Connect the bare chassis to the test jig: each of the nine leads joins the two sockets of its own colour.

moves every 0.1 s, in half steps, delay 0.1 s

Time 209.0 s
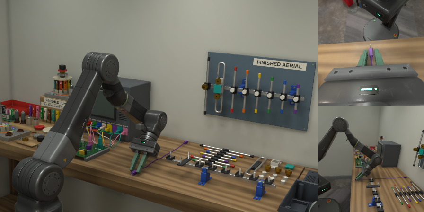C514 R483659625467574442413500549021e451556610

hold
hold
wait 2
R497470494504500498500
R495436493509500495500
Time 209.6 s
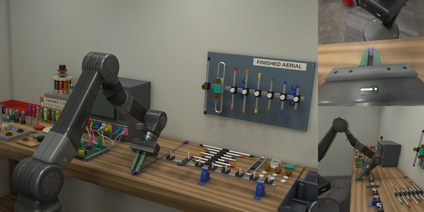C514 R483658625467574442413500549012e450554609

R495408493523500487500
R498392496534500480500
R498382498541502475500
R496384502543502473500
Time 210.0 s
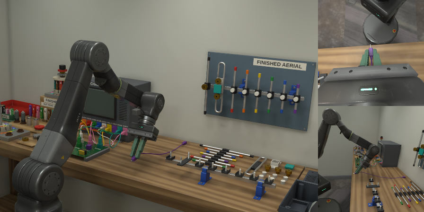C514 R483637624477588458413501549012e437538588

R489396511538500463500
R481416522531500452500
R468450536522500445500
R459482545517500442500
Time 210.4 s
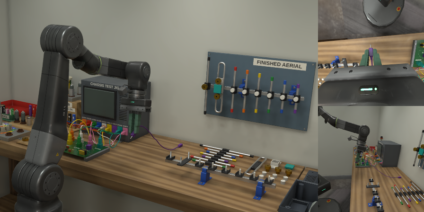C514 R480616627506598482415514551012e421530568

R452508554517496442500
R447522561521494443500
R442530569528490448500
R434534574537484455500
